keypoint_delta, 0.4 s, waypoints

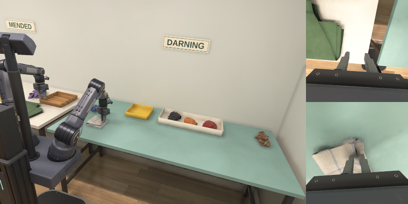R -365 835 1467, -2 100 2, 86 3 -51, 17. L -882 679 1510, 0 100 0, 96 0 -27, 40. Base. Camera 861, 3 40 92, 100 -8 0

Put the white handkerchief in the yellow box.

R484469501472499516529500481 L500500499501499501501499501 B500500500
